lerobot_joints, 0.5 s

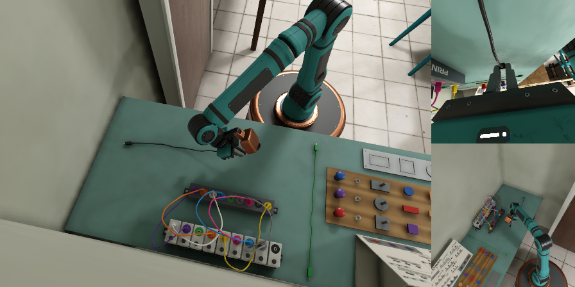R joints 15 12 102 26 97 -141, 651 -55 61, -35 54 -76, -84 -54 0, 12. Camera 1043 86 1002, -35 -23 -91, -59 81 2
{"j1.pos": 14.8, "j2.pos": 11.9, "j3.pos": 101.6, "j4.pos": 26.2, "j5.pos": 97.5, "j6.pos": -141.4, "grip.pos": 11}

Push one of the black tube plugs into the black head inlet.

{"j1.pos": -3.5, "j2.pos": 2.9, "j3.pos": 102.2, "j4.pos": 2.3, "j5.pos": 77.2, "j6.pos": -148.2, "grip.pos": 0}
